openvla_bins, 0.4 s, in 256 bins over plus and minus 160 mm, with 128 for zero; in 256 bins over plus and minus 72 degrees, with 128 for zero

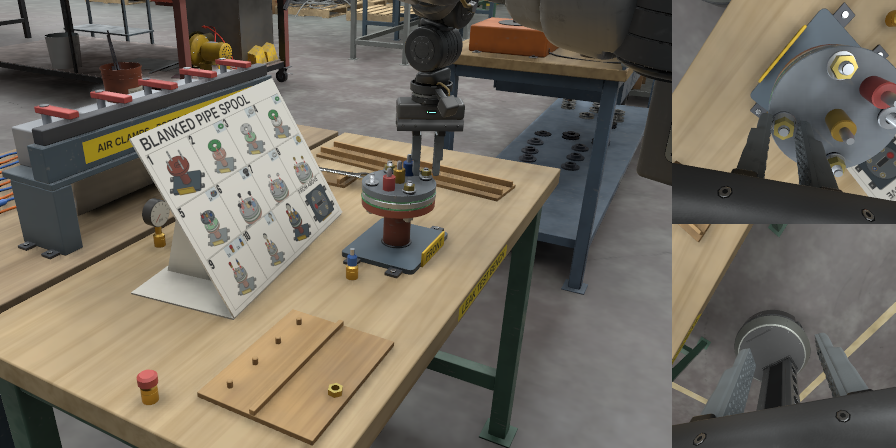R 553 -297 1158, 0 90 43, 94 -15 32, 57. L 159 -99 1132, 0 90 43, -100 -1 3, 23. Base. Camera 541, 0 -91 -42

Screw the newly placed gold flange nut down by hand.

128 128 128 128 128 128 133 128 128 128 128 122 125 45 128 128 128
